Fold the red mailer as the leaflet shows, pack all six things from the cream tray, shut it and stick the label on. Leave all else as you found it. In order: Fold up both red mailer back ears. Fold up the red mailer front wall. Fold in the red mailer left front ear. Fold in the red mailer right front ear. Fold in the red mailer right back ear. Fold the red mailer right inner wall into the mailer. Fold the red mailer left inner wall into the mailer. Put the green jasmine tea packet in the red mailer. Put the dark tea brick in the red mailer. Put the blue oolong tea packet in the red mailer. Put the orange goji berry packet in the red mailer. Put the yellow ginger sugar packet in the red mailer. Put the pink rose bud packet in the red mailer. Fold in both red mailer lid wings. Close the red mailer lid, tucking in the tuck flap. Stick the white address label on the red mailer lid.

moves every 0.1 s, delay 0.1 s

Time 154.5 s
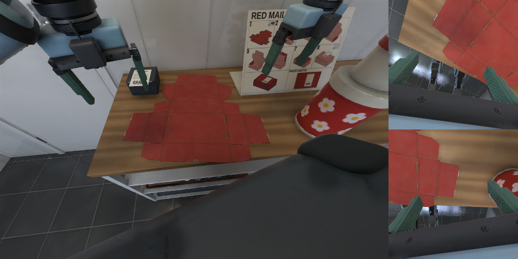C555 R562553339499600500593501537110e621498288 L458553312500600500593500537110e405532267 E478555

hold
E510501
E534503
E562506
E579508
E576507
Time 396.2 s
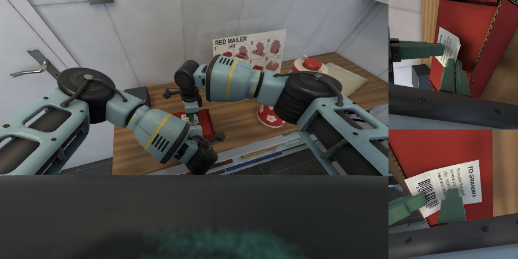C557 R497622340501600493485507599000e564557308 L499620327487556582509583444000e441556308 E500557

R499511500
hold
hold
hold
L500500501500500500500
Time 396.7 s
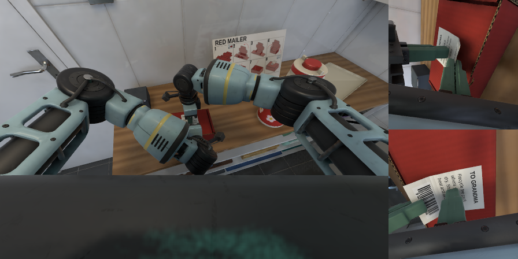C557 R496624340501600493485507599000e563558308 L499620328487557581509582444000e441556309 E500557

hold
hold
hold
L500499500501500500514
hold
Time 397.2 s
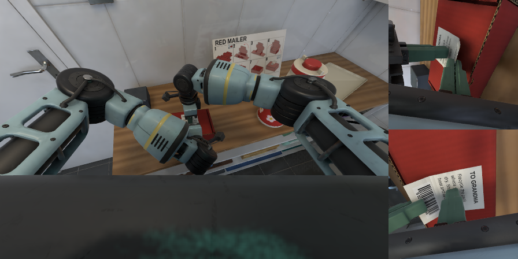C557 R496624340501600493485507599000e563558308 L499620328487557581509582444001e441556309 E500557

hold
hold
hold
L500499499498500500500
L501496498497500500500
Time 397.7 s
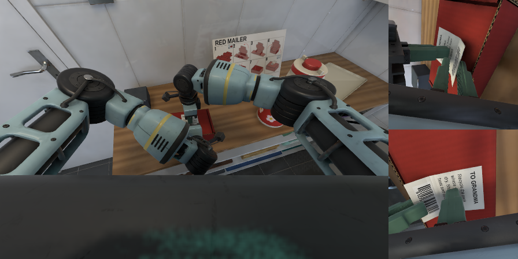C557 R496624340501600494485507599000e563559308 L499620327487557581509582444014e441556309 E500557

L502493491495500500500
L502490484492500499486
R500497503 L502488486492500499500
R499489508 L501487493494500499500
R498488518 L499493505500500500500
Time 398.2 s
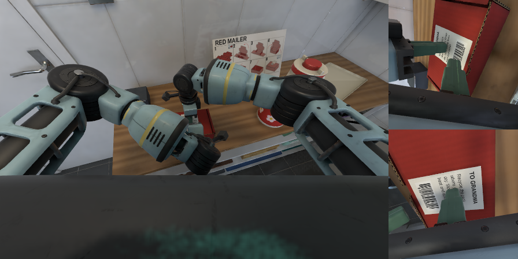C557 R496623341501600493485507599000e563558308 L500615322488565575510576435000e439554309 E500557

R496497523 L497504517506500501500
R497508518 L497515518506500501500e503504499
R498514508 L498520511503500500500e504508499
R500511502 L499519504502500500500
R501506499 L500516500
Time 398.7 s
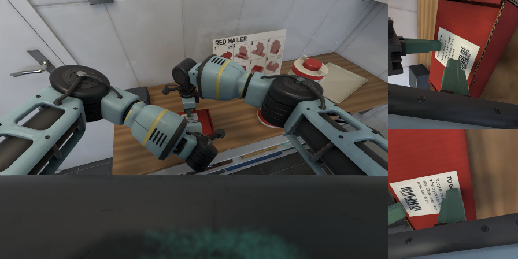C557 R495624349501600493485507599000e556558307 L499621328488560579509580440000e439556309 E500557

L500509500
L500504501
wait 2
L500503501
L500505501
hold
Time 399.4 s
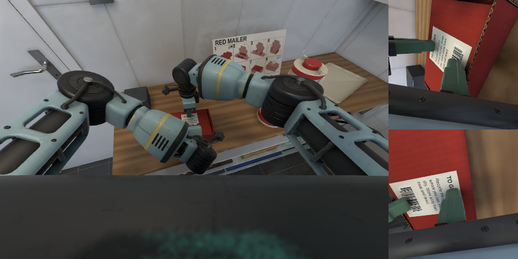C557 R495624349501600494485506599000e556559308 L499623328488559580509580441000e440557309 E500557

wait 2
R502506500 L501505502 B499501500
R504506501 L503505503 B498503500
R506506503 L506505505 B497505500
R508506504 L507505506 B496507500
R510506505 L509505507 B494509500
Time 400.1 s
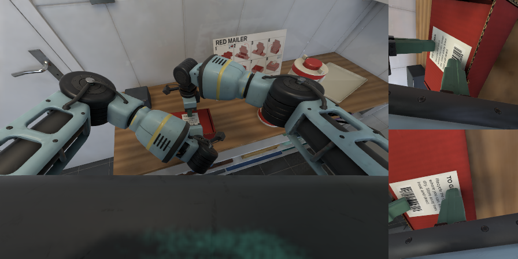C557 R496624350501600494485506599000e557559308 L500623329487559580509581442000e441558309 E500557

R512506506 L511505508 B493510500
R513506507 L512504509 B493511500
R514506507 L513504509 B492512500
R514506508 L514504510 B492513500
R515506508 L514504510e512499499 B492513500
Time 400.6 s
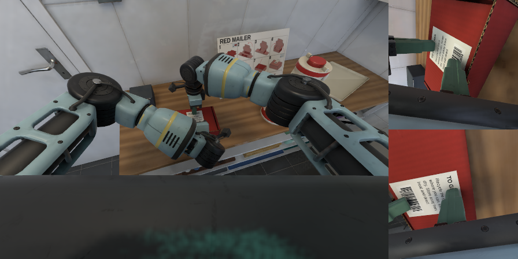C557 R502624353500600494485506599000e560559308 L506623332487559580509581442000e445558308 E500557

R515506508 L514504510 B492513500
R514506508 L513504510 B492512500
R513506507 L513504509 B492512500
R512506506 L511504508 B493511500
R511506505 L510504507 B494509500
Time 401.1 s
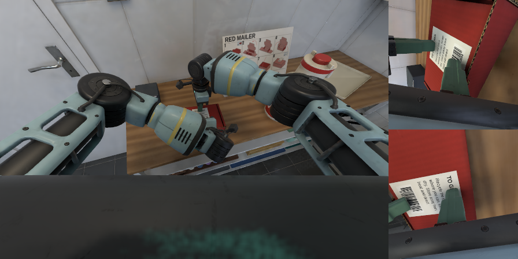C557 R509624358501600494485506599000e563558308 L513623337487559580509581441000e451558307 E500557

R509506504 L508504506 B496507501
R507505503 L506504505 B497506501
R504505502 L504504504 B498504500
hold
hold
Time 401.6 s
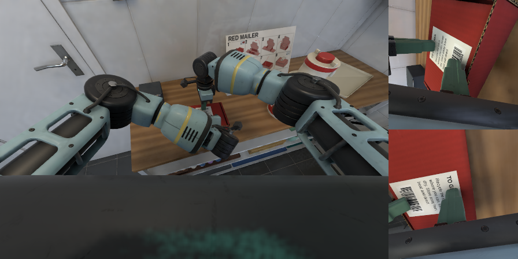C557 R513624360501600494485506599000e565558308 L517623339488559579510580441000e454558307 E500557

hold
R505488501499500500514 L499487500
R511475501499500500518 L494474499499500500514
R526468502 L478470496499500500513
R540472501499500499516 L463477492499500500519e463480506
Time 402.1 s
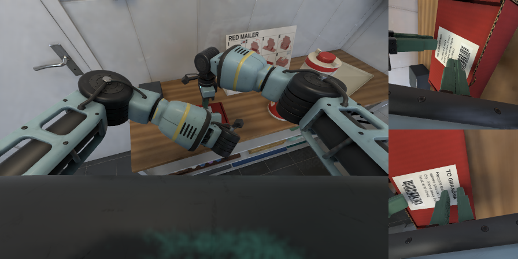C557 R515618360501600493485507599018e567556307 L515617338488560579509580441006e452555307 E500557

R547473503 L454480491500500500500e457479504
R547474504499500500518 L452481491500500500518
R548474504 L451481491
R544476503e531486492 L451481491500499500512
R527485502 L451481491e453481491
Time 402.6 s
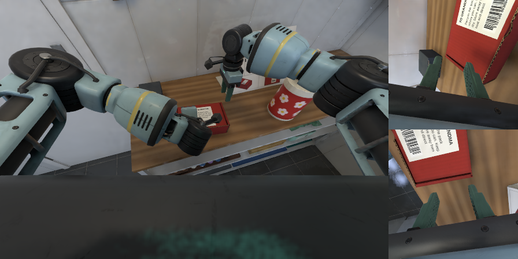C557 R539603362501600493485507599050e586549305 L492605334489560579509580440038e429545309 E500557

R510495501 L454482492e455481488
L472490495
L490498498
L500500500
hold
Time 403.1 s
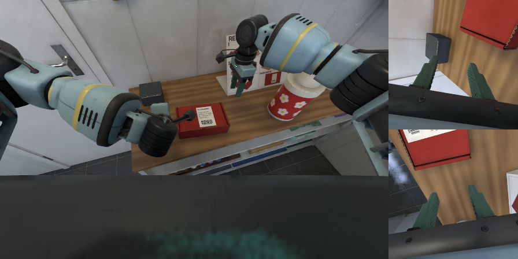C557 R546599362501600493485507599050e591546304 L475598331488560579510580441050e411538305 E500557

hold
hold
R499500499 L499501500
R499501499 L499501500
R499501500
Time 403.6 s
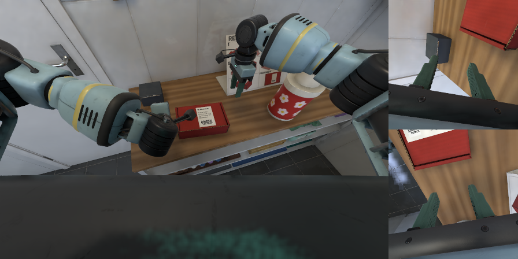C557 R546599362501600493485507599050e591546304 L474598331488560579510580441050e411538305 E500557

hold
hold
hold
hold
hold
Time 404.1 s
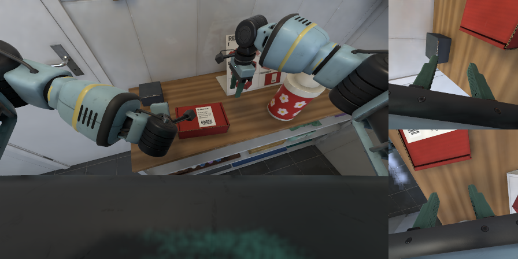C557 R545600362501600493485507599050e591546304 L474598331488560579510580441050e411538304 E500557

hold
hold
hold
hold
hold
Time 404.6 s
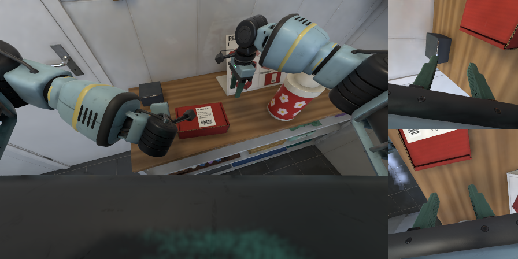C557 R545600362501600493485507599050e590546304 L474598331488560579510580441050e411538304 E500557

done
